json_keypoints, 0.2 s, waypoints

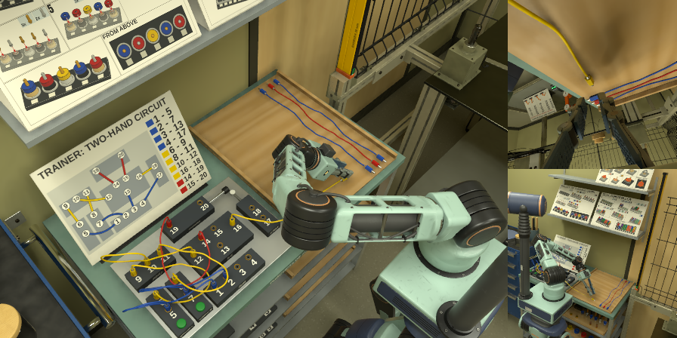R 391 -110 75, -20 -69 -70, 96 -29 0, 23. Base. Camera -25 697 1208, 42 -44 -80, -71 -71 1
{"arm": {"points": [414.9, -27.2, 158.2, 370.0, -103.6, 74.5, 411.3, -116.0, 74.7]}, "base": [0.0, 0.0, 0.000]}

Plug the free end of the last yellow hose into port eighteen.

{"arm": {"points": [412.2, -30.3, 137.8, 371.2, -107.3, 52.7, 413.1, -117.5, 52.6]}, "base": [0.1, 0.1, 0.000]}
